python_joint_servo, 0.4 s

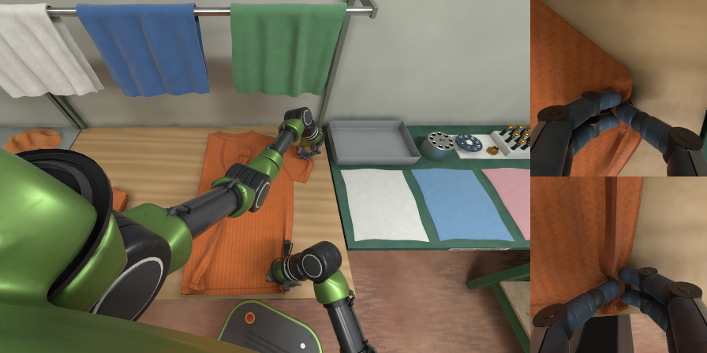R joints -44 -14 124 37 -93 118, 258 41 815, 1 0 -100, 41 -91 0, 0, tips 0 -6 142, 12 8 144, -12 8 144. L joints -4 44 45 33 -67 108, 759 132 815, 10 8 -99, 40 -91 -3, 0, tips 0 6 142, 12 -6 144, -12 -5 143. Torso joints 588. Base. Head 24 55. Camera 98 29 1583, 52 23 -82, 41 -91 0
right.servo_j([-0.769, -0.236, 2.158, 0.648, -1.622, 2.052])
right.gripper.move(0.000)
right.move_thumb(0.000, -0.006, 0.142)
right.move_index(0.012, 0.008, 0.144)
right.move_middle(-0.012, 0.008, 0.144)
left.servo_j([-0.067, 0.761, 0.791, 0.575, -1.172, 1.881])
left.gripper.move(0.000)
left.move_thumb(0.000, 0.006, 0.142)
left.move_index(0.012, -0.006, 0.144)
left.move_middle(-0.012, -0.005, 0.143)
torso.move(0.588)
base.move(0.000, 0.000, 0.000)
head.move(0.420, 0.959)

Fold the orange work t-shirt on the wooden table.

right.servo_j([-0.777, -0.233, 2.166, 0.646, -1.628, 2.065])
right.move_thumb(0.000, 0.009, 0.134)
right.move_index(0.012, -0.006, 0.138)
right.move_middle(-0.012, -0.005, 0.138)
left.servo_j([-0.071, 0.656, 1.020, 0.517, -1.207, 1.906])
left.move_thumb(0.000, -0.010, 0.133)
left.move_index(0.012, 0.006, 0.138)
left.move_middle(-0.012, 0.007, 0.138)
head.move(0.418, 0.959)
